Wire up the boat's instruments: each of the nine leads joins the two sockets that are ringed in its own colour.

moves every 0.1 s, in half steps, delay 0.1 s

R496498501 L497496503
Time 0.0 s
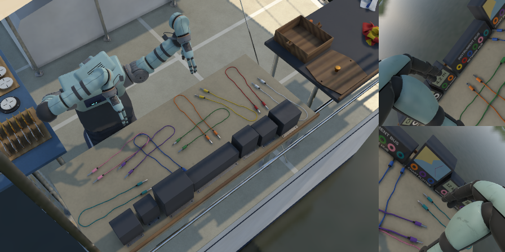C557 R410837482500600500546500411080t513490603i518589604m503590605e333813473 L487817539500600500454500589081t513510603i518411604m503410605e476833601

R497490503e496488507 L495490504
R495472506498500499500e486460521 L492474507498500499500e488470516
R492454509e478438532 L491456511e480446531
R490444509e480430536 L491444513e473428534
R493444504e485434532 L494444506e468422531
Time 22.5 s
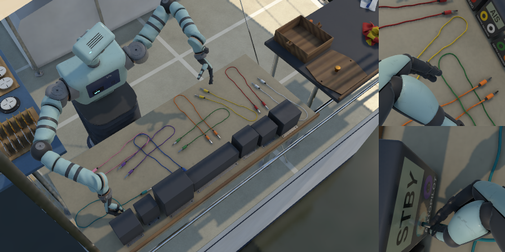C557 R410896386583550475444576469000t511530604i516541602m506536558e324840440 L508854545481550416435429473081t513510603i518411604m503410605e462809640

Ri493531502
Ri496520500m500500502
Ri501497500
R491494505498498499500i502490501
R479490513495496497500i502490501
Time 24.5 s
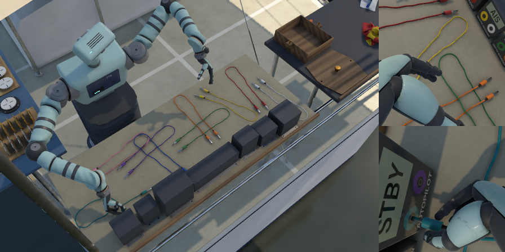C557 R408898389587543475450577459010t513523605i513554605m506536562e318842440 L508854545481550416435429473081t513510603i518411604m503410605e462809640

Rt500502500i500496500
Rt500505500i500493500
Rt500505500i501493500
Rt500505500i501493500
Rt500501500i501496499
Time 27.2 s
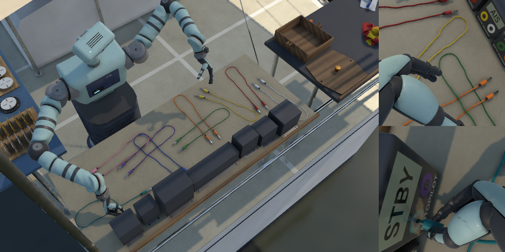C557 R409897387587546480450577460003t510528604i514548606m506538553e320842440 L508853546481550416435429473081t513510603i518411604m503410605e462809640

Rt501498500i500501500
Rt501498500i500502500
Rt500495500i499507500m500500501
Rt501496500i499507499m500500502
Rt501498500i499505499m500499506
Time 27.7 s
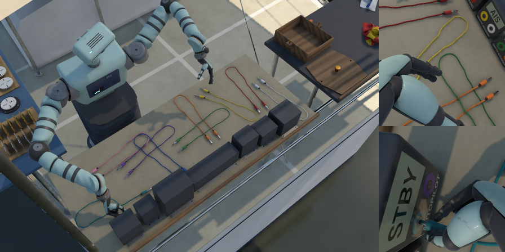C557 R410897386587546480450577459009t511523604i513553606m506538553e321842440 L508854545481550416435429473081t513510603i518411604m503410605e462809640

Rt502500500i500501500m500500505
Rm499500505
R493498512500502500500i500499500m499500502e498492501
R488498522500504500500m500500502
R485498527500506500500m500500502
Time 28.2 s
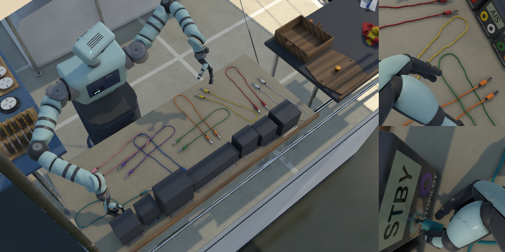C557 R409897388587546479450577460011t513523604i513556605m505537560e320841440 L508854545481550416435429473081t513510603i518411604m503410605e462809640

R485500527500506500500
R493498517m500500502
hold
hold
Rt500503500i500498500
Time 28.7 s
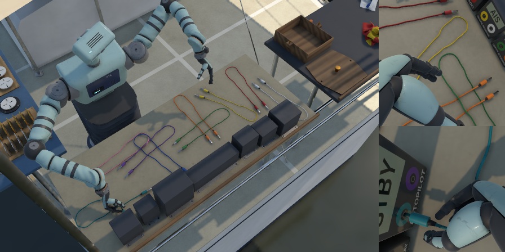C557 R407898392586546477449577461011t513523604i513556605m505537562e317840440 L508854545481550416435429473081t513510603i518411604m503410605e462809640

R497496503t500505500i500496500
Ri500496500
Rt500504500i500495500
R498498501t500504500i500495500
Rt500504500i501495500
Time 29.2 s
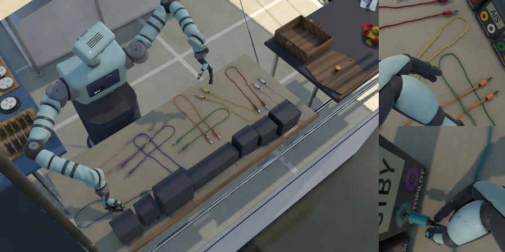C557 R407897392586546477449577462003t513528604i513551605m505537562e317840440 L508854546481550416435429473081t513510603i518411604m503410605e462809640

Rt500504500i501495500
Rt500504500i501495500
Rt500504500i500500499
Rt500504499i500495498
Rt500508497i501490497m500500498
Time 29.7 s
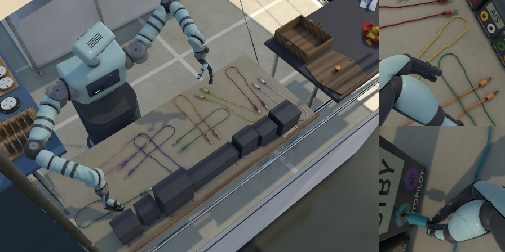C557 R407897392586546477449577462000t513532605i514548606m505537562e317840440 L508853545481550416435429473081t513510603i518411604m503410605e462809640

Rt501512496i502486496m500500497
hold
Rt501512496i502487495m500500497
hold
Rm500500497
hold
R503496497
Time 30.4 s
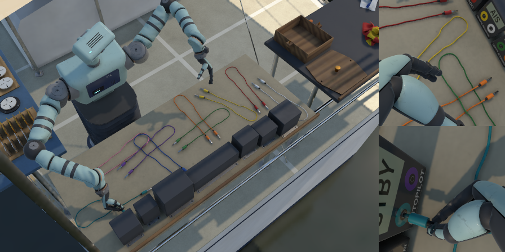C557 R407898392586546477449577462000t513532605i514546606m505537557e317840440 L508854545481550416435429473081t513510603i518411604m503410605e462809640

R508496491m500500498
R510496486
R512498484
R516498483m500500498
R517498480
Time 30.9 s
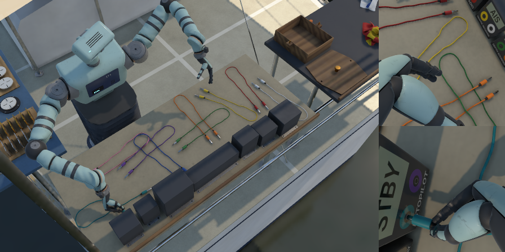C557 R407897390586546477448577462000t508533604i513546606m505537555e319841440 L507853546481550416435429473081t513510603i518411604m503410605e462809640

R521498479
R518500482
R513498488
R512498490m500501499
R508498498498500499500t505506498i501493497m500500501
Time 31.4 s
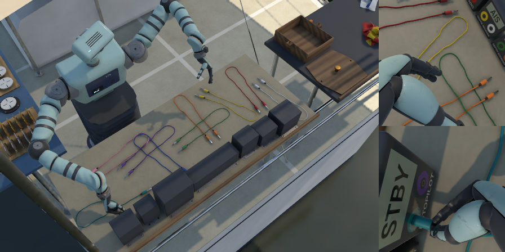C557 R409897388586546477448577462000t508532604i513546606m505537553e321842440 L507853546481550416435429473081t513510603i518411604m503410605e462809640

R502498506t505494500i500505500m500499506
R500498506t504487500i499513499m500499505
Rt503486500i499515499m500500507
R497496505i499514499
R494496506t500495500i500506500m500500504
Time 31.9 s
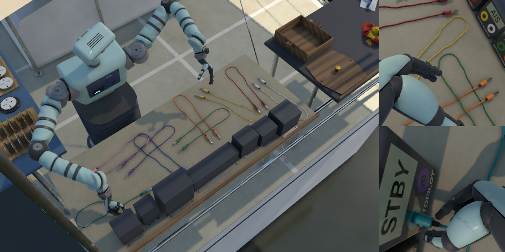C557 R410898389586546476449577461014t513521604i513558605m506537560e320841440 L508854545481550416435429473081t513510603i518411604m503410605e462809640

R494496506t500499500i500501500
R492496507
R484490509
R473480515
R463464522
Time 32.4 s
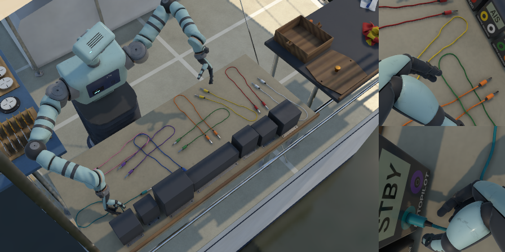C557 R407896391586546476449577461018t513518604i513562605m506536563e318840440 L508854545481550416435429473081t513510603i518411604m503410605e462809640

R456448526
R456436528
R462434526
R477458515
hold
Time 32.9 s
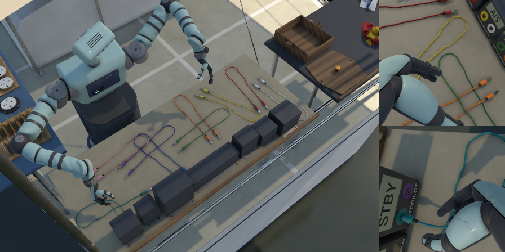C557 R396882397586545476449577461018t513518604i513562605m506536563e305831443 L508853546481550416435429473081t513510603i518411604m503410605e462809640

R500496500
hold
hold
hold
R497494503
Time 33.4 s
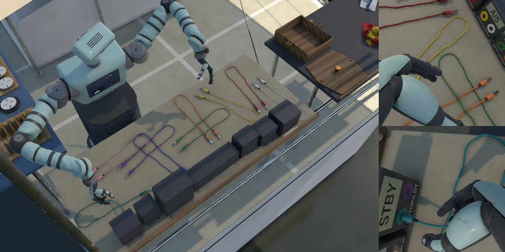C557 R396882397586546476449577461018t513518604i513562605m506536563e304831444 L508854545481550416435429473081t513510603i518411604m503410605e462809640

hold
hold
hold
R486498517
R478496530
R482496522
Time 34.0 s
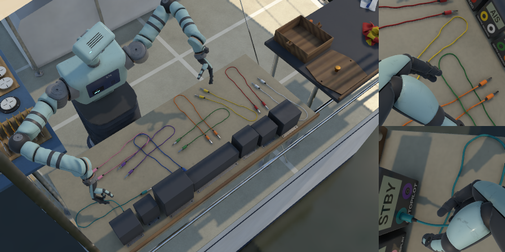C557 R395882398586545476449577461018t513518604i513562605m506536563e302830444 L508854545481550416435429473081t513510603i518411604m503410605e462809640

hold
hold
hold
hold
B501500500
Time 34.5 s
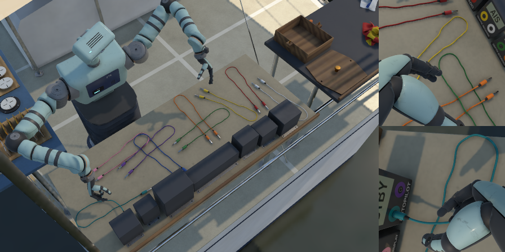C557 R393882401586545476449577461018t513518604i513562605m506536563e300830445 L508854545481550416435429473081t513510603i518411604m503410605e462809640

B509501501
B523502502
B535502504
B538502504
B532502503
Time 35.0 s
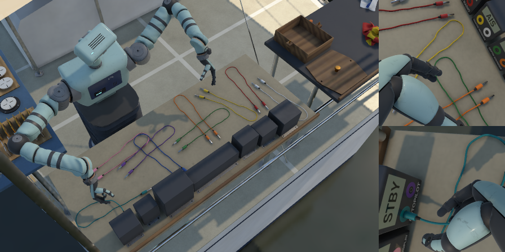C557 R399881396586545477449577461018t513518604i513562605m506536563e307830438 L513853541481550415435429473081t513510603i518411604m503410605e468809634

B517501501
hold
hold
hold
hold
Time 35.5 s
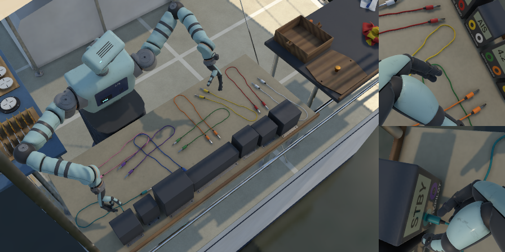C557 R406880389586545477450577460018t513518604i513562605m506536563e312829432 L519853535482550415435429472081t513510603i518411604m503410605e471809629

hold
hold
hold
hold
hold
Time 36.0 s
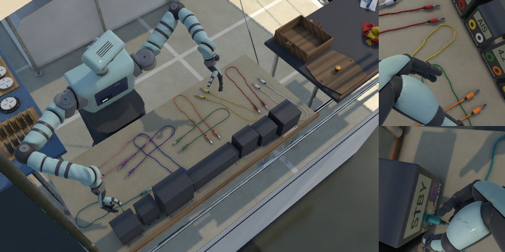C557 R407882388586546477449577461018t513518604i513562605m506536563e313830431 L520854533481550416435429472081t513510603i518411604m503410605e472809628

R504496505495486506500
R509494508490474514500
R510492512488470514500
R509492516487468512500
R507494517485468513500
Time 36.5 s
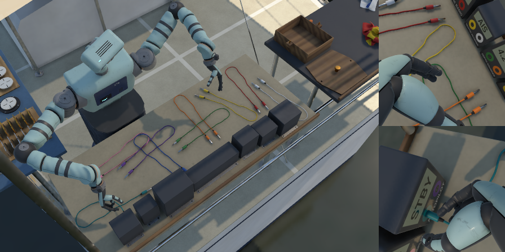C557 R408881390585551488451570448018t513518604i513562605m506536563e313829431 L520854534482550415435429472081t513510603i518411604m503410605e472809628

R507496517485470511500
R507496517484470509500
R509498516484470509500
R509500516484470509500
R510502518483468507500
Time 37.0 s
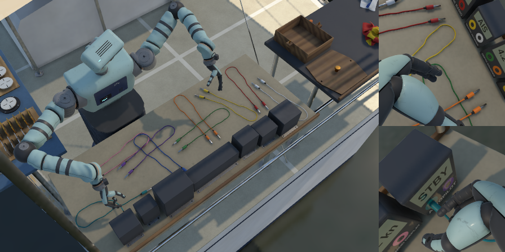C557 R410881395580559504463556426018t513518604i513562605m506536563e314828431 L519854534482550415435429472081t513510603i518411604m503410605e472809628

R510504518481468506500
R508506520481470506500
R510506520482470503500
R512508517482470503500
R512510517482468501500
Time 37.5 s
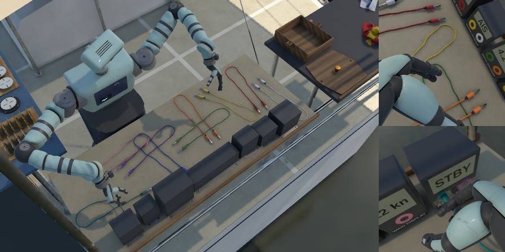C557 R413883400573566516484540410018t513518604i513562605m506536563e314829431 L519854534482550415435429472081t513510603i518411604m503410605e472809628

R512512519482468501500
R512514519481470500500
R512516519482470497500
R512518519482470497500
R514520519482470497500e509512495
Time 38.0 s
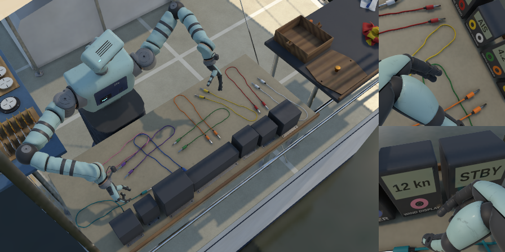C557 R417887405567570525512523403018t513518604i513562605m506536563e314831431 L519854534482550415435429472081t513510603i518411604m503410605e472809628

R515522516482468495500e511514495
R517524516481468493500e511520495
R517526516481470493500
R515528516483472493500
R507518510490482495500
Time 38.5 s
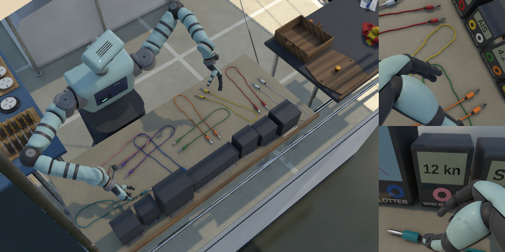C557 R422895410561573531541505409018t513518604i513562605m506536563e317836429 L519853534482550415435429472081t513510603i518411604m503410605e472809628

hold
hold
hold
R512510507499502504500t500505500i500497500
R525524513498504507500
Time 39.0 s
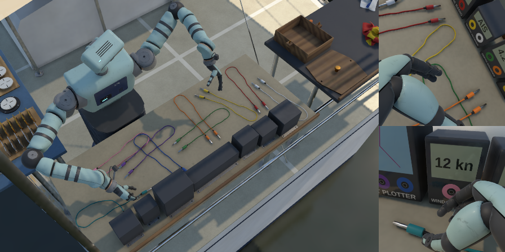C557 R423897411560573533548500413018t513518604i513562605m506536563e318838429 L519854534482550415435429472081t513510603i518411604m503410605e472809628

R525526513497504505500i500497500
R518520511t500503500i500497500
R514516510i500497500
R511512509i500497500
R504506505498500501500i500497500
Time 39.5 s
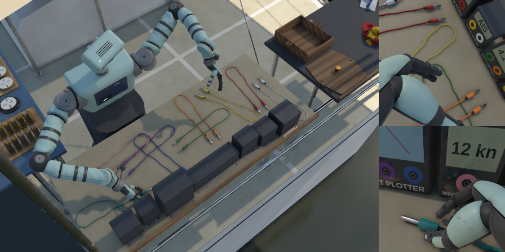C557 R429904414558575531547500411010t513524604i513557605m506536563e324845428 L520854534482550415435429472081t513510603i518411604m503410605e472809628

Rt500503500m500500499
Rt500507498i501494498m500500498
Rt500507498m500500497
Rt500508497i501493498m500500497
Rt500504499i500497500m500500497
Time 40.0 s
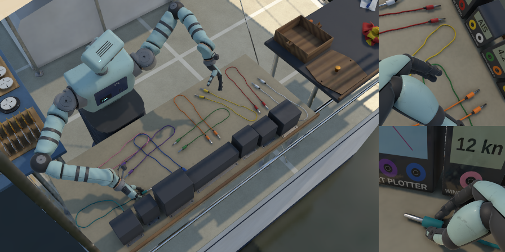C557 R430905414558576530547500411003t513528603i513552604m506537561e324846427 L519854534482550415435429472081t513510603i518411604m503410605e472809628

Rm500500497
hold
Ri501495499m500500497
Rt500504499
Rt500505499m500500497
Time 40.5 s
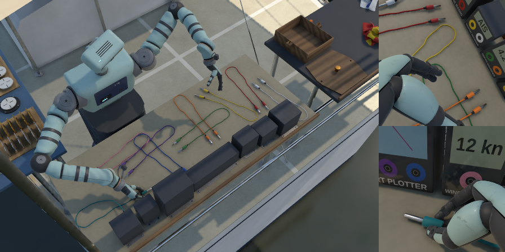C557 R430905414558576530547500411002t513529603i513552604m506537557e324846427 L519854534482550415435429472081t513510603i518411604m503410605e472809628

Ri500495498
R501498502t500506499m500501498
R500500500i501494498
hold
Rt500508498i501493498
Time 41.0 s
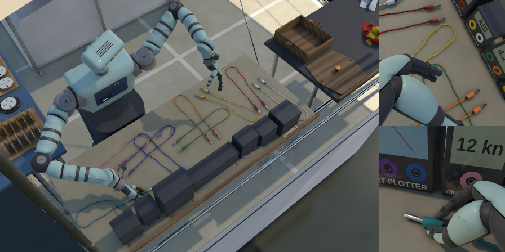C557 R430905414558576530547500412003t513529604i513551604m506537553e324846427 L519853534482550415435429472081t513510603i518411604m503410605e472809628

hold
hold
R498482501i501492498
R501462502502502501500
R505442509509512503500
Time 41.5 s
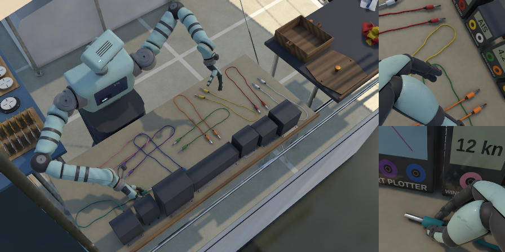C557 R430904414558576530547500412002t513530604i513551604m506538553e324845427 L519854534482550415435429472081t513510603i518411604m503410605e472809628

R511432515516524505500t501509497i501491497
R513450523519528507500
R516474526519528507500
R520486530520528504500
R521488533521530502500
